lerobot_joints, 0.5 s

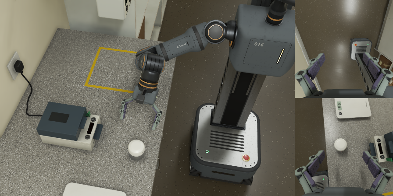R joints 38 61 107 55 -105 -162, 538 -452 142, 53 -14 -84, -15 -99 7, 106. L joints 0 138 117 134 -71 19, 402 336 115, 0 0 -100, 0 -100 0, 106. Torso joints 598. Camera 1183 -308 1156, -60 -10 -79, -18 98 1
{"right_j1.pos": 38.0, "right_j2.pos": 60.9, "right_j3.pos": 106.6, "right_j4.pos": 55.4, "right_j5.pos": -105.2, "right_j6.pos": -162.1, "right_grip.pos": 100, "left_j1.pos": 0.5, "left_j2.pos": 137.6, "left_j3.pos": 117.0, "left_j4.pos": 134.4, "left_j5.pos": -70.9, "left_j6.pos": 18.9, "left_grip.pos": 100, "t1.pos": 598.0}

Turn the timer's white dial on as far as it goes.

{"right_j1.pos": 37.9, "right_j2.pos": 58.4, "right_j3.pos": 106.9, "right_j4.pos": 53.8, "right_j5.pos": -105.6, "right_j6.pos": -162.8, "right_grip.pos": 100, "left_j1.pos": 0.5, "left_j2.pos": 137.4, "left_j3.pos": 117.0, "left_j4.pos": 134.3, "left_j5.pos": -70.9, "left_j6.pos": 18.9, "left_grip.pos": 100, "t1.pos": 598.0}
